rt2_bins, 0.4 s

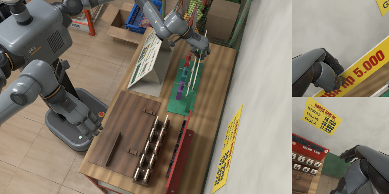R 587 -186 524, 0 0 -100, 100 0 0, 96, tips 17 -13 122, 29 106 123, 6 107 125, -18 107 121. L 696 427 305, 18 9 -98, -93 -30 -20, 0, tips 17 -40 123, 24 -54 124, 6 -54 124, -14 -43 56. Camera 971 -327 1323, -30 37 -88, 79 61 -2

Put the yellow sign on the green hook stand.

0 128 128 128 128 128 128 0 128 128 128 128 128 128 128 128 128 128 128 128 128 127 123 128 128 128 254 128 128 128 128 129 128 128 128 128 128 128 128
